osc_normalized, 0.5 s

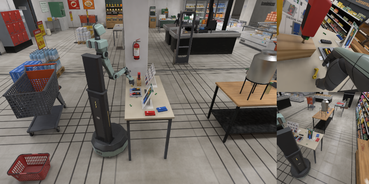R 564 -129 909, 0 0 -100, -35 -94 -1, 33, tips 19 21 149, 20 92 150, 8 53 90, -13 48 80. Base. Camera -1421 -1208 2133, 77 37 -52, 43 -90 0

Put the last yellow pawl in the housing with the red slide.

[0.031, -0.014, -0.166, -0.012, 0.000, -0.014, 0.43, 0.000, 0.000, 0.000, 0.000, 0.000, 0.000, 0.000, 0.000, 0.000, 0.000, 0.000, 0.000, 0.000, 0.000, 0.000]
